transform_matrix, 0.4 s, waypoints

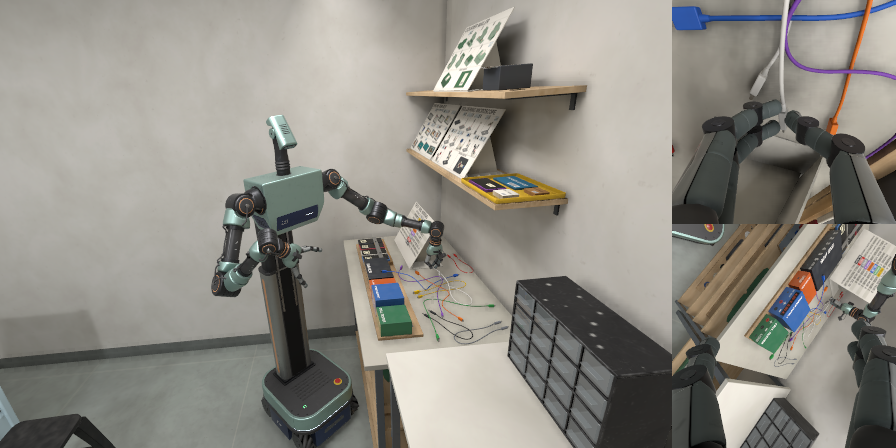R 365 -128 1166, 1 71 -71, -23 69 69, 126, tips 0 -75 146, 12 74 147, -12 74 147. L 413 638 873, -15 10 -98, -34 -94 -4, 3, tips 0 9 145, 12 -10 147, -12 -11 146. Base. Camera 1375 -833 1800, -72 60 -35, 66 74 -8
right matrix: -0.974 -0.225 0.010 0.365 -0.152 0.689 0.709 -0.128 -0.167 0.689 -0.705 1.166; gripper: 0.126; thumb: 0.000 -0.075 0.146; index: 0.012 0.074 0.147; middle: -0.012 0.074 0.147
left matrix: 0.928 -0.340 -0.151 0.413 -0.328 -0.940 0.098 0.638 -0.175 -0.042 -0.984 0.873; gripper: 0.003; thumb: 0.000 0.009 0.145; index: 0.012 -0.010 0.147; middle: -0.012 -0.011 0.146
base: 0.000 0.000 0.000

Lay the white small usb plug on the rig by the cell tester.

right matrix: -0.974 -0.226 0.011 0.364 -0.152 0.689 0.709 -0.128 -0.167 0.689 -0.705 1.166
left matrix: 0.980 0.143 -0.135 0.434 0.139 -0.989 -0.039 0.622 -0.139 0.020 -0.990 0.900; gripper: 0.000; thumb: 0.000 0.003 0.143; index: 0.012 -0.004 0.145; middle: -0.012 -0.006 0.144
